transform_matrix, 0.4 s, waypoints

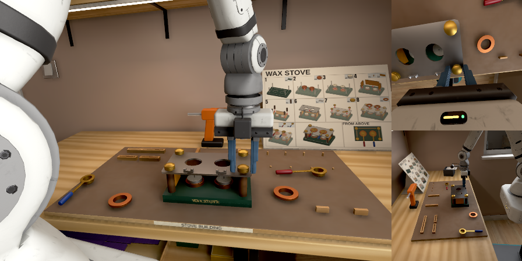R 443 -140 102, 0 0 -100, 9 -100 0, 31. Base. Camera -13 -204 329, 90 33 -30, 32 -94 -6
matrix: 0.996 0.094 0.000 0.443 0.094 -0.996 0.004 -0.140 0.001 -0.004 -1.000 0.102; gripper: 0.031
base: 0.000 0.000 0.000

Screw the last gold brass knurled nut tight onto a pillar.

matrix: 0.487 0.873 -0.001 0.442 0.873 -0.487 -0.003 -0.139 -0.003 0.000 -1.000 0.103
